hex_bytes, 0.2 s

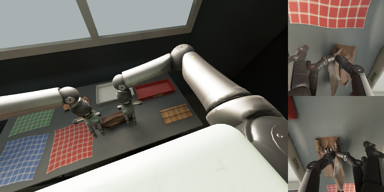R -102 630 299, 0 100 1, 30 1 -95, 0, tips 0 -8 145, 23 78 145, 0 8 145, -23 78 145. L -305 637 230, 1 100 1, -31 -1 95, 0, tips 0 7 145, 23 -78 145, 0 -10 145, -23 -77 145. Base. Head -18 54. Camera 1547, 0 81 59, 100 0 0

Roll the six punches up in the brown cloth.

7F67D67B1800800800FFF8008008008008008008008008008008008008008127C7800800800FFF800800800800800800800800800800800800800800800800800
